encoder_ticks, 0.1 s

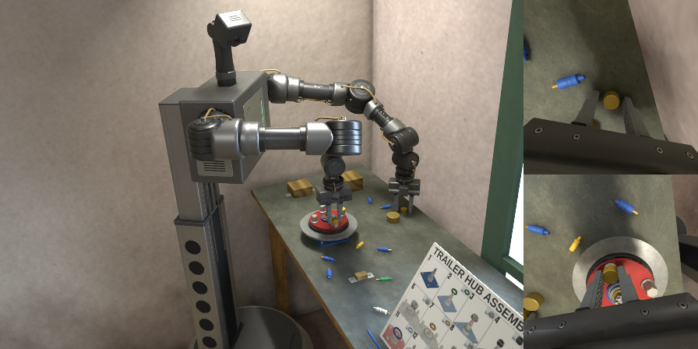R joints 90 -5 -114 106 -67 -7 85, 380 8 99, 0 0 -100, -90 -43 0, 24. L joints 82 18 -124 62 -55 10 46, 606 252 15, 0 0 -100, 100 -5 0, 39. Torso joints 797. Base. Camera 607 -1437 971, -28 86 -43, 96 27 -9
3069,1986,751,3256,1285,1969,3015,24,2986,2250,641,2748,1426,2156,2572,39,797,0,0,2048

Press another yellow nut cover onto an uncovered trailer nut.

3057,1984,742,3241,1291,1965,3002,17,2986,2248,640,2742,1427,2161,2570,39,796,0,0,2048
